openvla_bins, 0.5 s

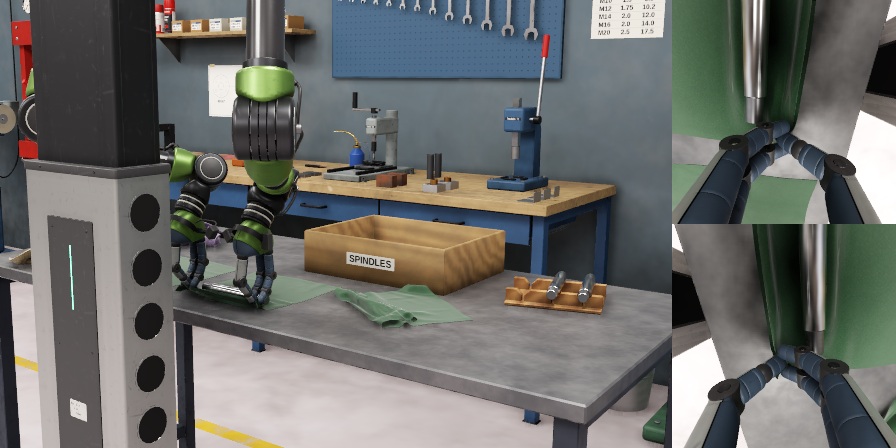R -160 143 1671, 1 98 20, 62 -17 77, 0, tips 0 -6 145, 12 2 146, -12 2 146. L -313 121 1790, 2 98 20, -62 17 -77, 0, tips 0 1 143, 12 -3 147, -12 1 145. Base. Camera 458, 0 -99 -17

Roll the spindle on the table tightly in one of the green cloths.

139 107 137 128 128 128 0 128 128 128 128 128 128 128 128 128 137 107 139 128 128 128 0 128 128 128 128 128 128 128 128 128 128 128 128
